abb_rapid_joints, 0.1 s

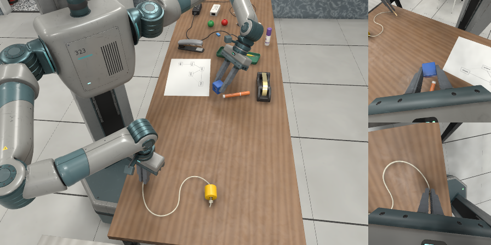R joints 80 23 -88 111 -91 96 -29, 483 -58 32, -15 -8 -99, -88 -45 16, 6. L joints 71 105 -86 129 120 -67 -79, 301 409 86, -3 -57 -82, -100 5 1, 39. Torso joints 591. Base. Camera 1039 -200 878, -60 34 -73, 55 83 -6
T_ROB_R: MoveAbsJ [80.1,22.8,-88.4,110.6,-91.2,95.7,-29.0], vmax, fine, tool0;
T_ROB_R: g_MoveTo 6.4;
T_ROB_L: MoveAbsJ [71.3,104.8,-85.6,129.0,119.9,-66.6,-79.0], vmax, fine, tool0;
T_ROB_L: g_MoveTo 39.1;
Set_torso [590.8];
Set_base [0.0,0.0,0.0];

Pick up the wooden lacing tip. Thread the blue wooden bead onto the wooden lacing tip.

T_ROB_R: MoveAbsJ [79.7,22.0,-87.6,105.3,-87.0,96.6,-23.2], vmax, fine, tool0;
T_ROB_R: g_MoveTo 0.0;
T_ROB_L: MoveAbsJ [70.6,94.3,-82.6,134.5,113.1,-60.6,-61.3], vmax, fine, tool0;
T_ROB_L: g_MoveTo 0.0;
Set_base [0.1,0.1,0.0];
